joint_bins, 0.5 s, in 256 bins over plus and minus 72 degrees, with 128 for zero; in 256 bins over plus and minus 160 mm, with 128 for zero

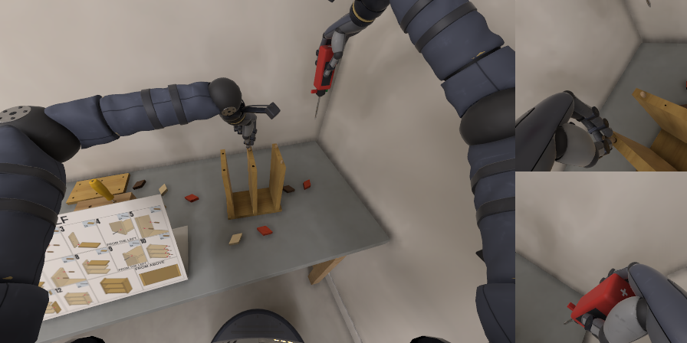R joints 101 28 -66 59 73 -84 15, 702 -198 483, 0 0 -100, 97 25 0, 34, tips 25 29 122, 23 79 125, 4 78 125, -12 65 120, -27 73 109. L joints 96 26 -92 95 64 -70 59, 602 28 299, 0 0 -100, -97 26 0, 0, tips 15 -39 124, 24 -54 125, 6 -54 125, -10 -41 64, -21 -39 58. Torso joints 779. Base. Head 0 47. Camera 131 0 670, 68 0 -73, 0 -100 0

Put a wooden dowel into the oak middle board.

128 128 128 128 128 128 128 51 128 128 128 128 128 128 128 128 128 128 128 128 128 128 128 127 128 128 128 127 128 128 0 128 128 128 128 128 128 128 128 128 128 128 128 128 128 128 128 128 128 128 128 128
